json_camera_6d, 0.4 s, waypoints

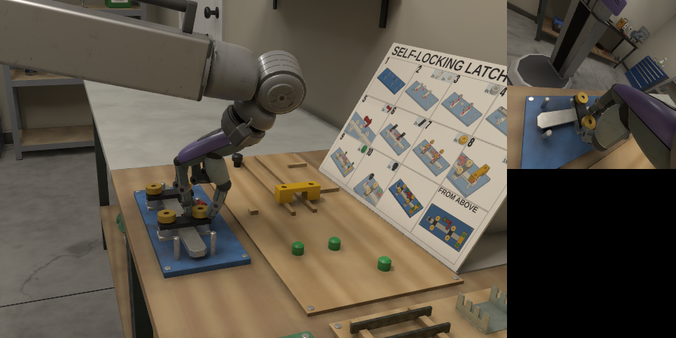R -81 59 776, -3 94 35, -92 -16 36, 19, tips 15 30 122, 23 63 123, 6 64 124, -8 30 73, -16 31 63. Base. Camera 376, 3 -94 -35
{"arm": {"position": [-0.081, 0.059, 0.776], "rotation": [-0.391, 0.310, -0.866, -0.920, -0.162, 0.358], "gripper": 0.019, "thumb": [0.015, 0.030, 0.122], "index": [0.023, 0.063, 0.123], "middle": [0.006, 0.064, 0.124], "ring": [-0.008, 0.030, 0.073], "little": [-0.016, 0.031, 0.063]}, "base": [0.000, 0.000, 0.000]}

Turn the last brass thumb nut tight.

{"arm": {"position": [-0.082, 0.059, 0.777], "rotation": [-0.956, 0.080, -0.283, -0.294, -0.341, 0.893], "gripper": 0.004, "thumb": [0.016, 0.041, 0.119], "index": [0.023, 0.058, 0.122], "middle": [0.006, 0.057, 0.121], "ring": [-0.008, 0.028, 0.067], "little": [-0.015, 0.030, 0.060]}, "base": [0.000, 0.000, 0.000]}
